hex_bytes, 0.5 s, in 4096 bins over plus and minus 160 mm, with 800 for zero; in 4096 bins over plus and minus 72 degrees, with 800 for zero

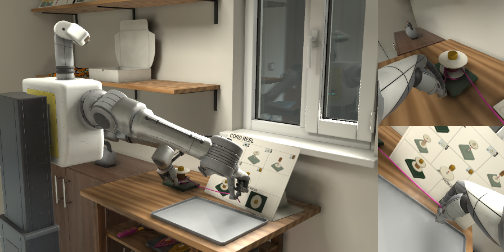R 185 610 1645, 0 100 0, 66 0 75, 0, tips 19 45 122, 20 55 123, 7 48 67, -11 47 60. L -65 637 1918, 43 87 24, 48 1 -88, 0, tips 19 -45 123, 20 -56 124, 7 -49 68, -11 -47 60. Base. Camera 673, 0 19 98, 100 1 0

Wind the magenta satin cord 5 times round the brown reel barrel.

7A57E5804800800800FFF800800800800800800800800800800800800800800800800800800FFF800800800800800800800800800800800800800800800
